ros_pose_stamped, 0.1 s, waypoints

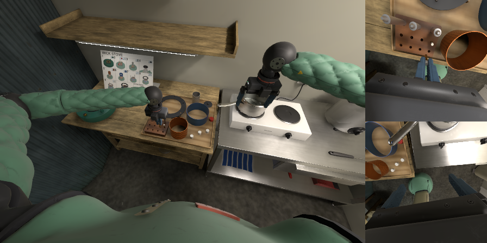R 586 -260 1124, 0 0 -100, 0 -100 0, 110. L 593 183 922, 1 0 -100, -14 -99 0, 7. Base. Camera 137 5 1557, 60 5 -80, 9 -100 0
right_pose: {position: {x: 0.5863, y: -0.2600, z: 1.1242}, orientation: {x: -1.000, y: 0.000, z: 0.001, w: 0.000}}
right_gripper: {position: 0.1100}
left_pose: {position: {x: 0.5934, y: 0.1828, z: 0.9220}, orientation: {x: 0.998, y: -0.069, z: 0.003, w: 0.000}}
left_gripper: {position: 0.0068}
base: {forward: 0.0000, left: 0.0000, turn_left: 0.000}

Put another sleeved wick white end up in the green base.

right_pose: {position: {x: 0.5864, y: -0.2594, z: 1.1244}, orientation: {x: -1.000, y: 0.000, z: 0.000, w: 0.000}}
left_pose: {position: {x: 0.6243, y: 0.2860, z: 0.9820}, orientation: {x: 0.998, y: -0.062, z: -0.001, w: -0.001}}
left_gripper: {position: 0.0000}
base: {forward: -0.0001, left: -0.0008, turn_left: 0.000}
